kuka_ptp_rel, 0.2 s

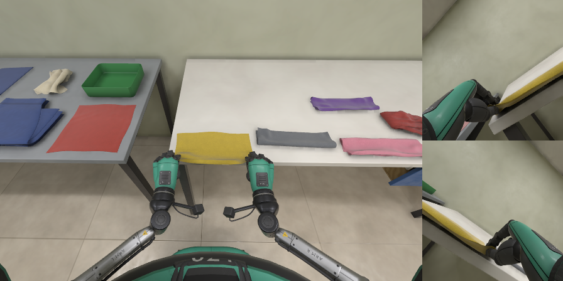R joints -8 36 -45 108 -86 -50 110, 426 -132 830, 79 1 -62, 62 0 79, 0, tips 16 38 125, 22 51 126, 9 51 126, -12 47 121, -27 49 109. L joints -10 29 -40 106 -90 -46 109, 433 122 827, 79 1 -61, -61 -1 -79, 0, tips 16 -42 125, 23 -53 126, 3 -49 125, -12 -47 122, -27 -49 109. Torso joints 310. Base. Head 0 49. Camera 104 0 1359, 61 0 -79, 0 -100 0

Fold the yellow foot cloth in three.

R: PTP_REL {A1 -0.53, A2 0.42, A3 2.27, A4 4.27, A5 9.81, A6 2.17, A7 -8.96}
R: SET_index({index_x -0.3, index_y -1.0, index_z -1.0})
L: PTP_REL {A1 -0.87, A2 -0.54, A3 2.65, A4 4.21, A5 10.27, A6 2.81, A7 -10.45}
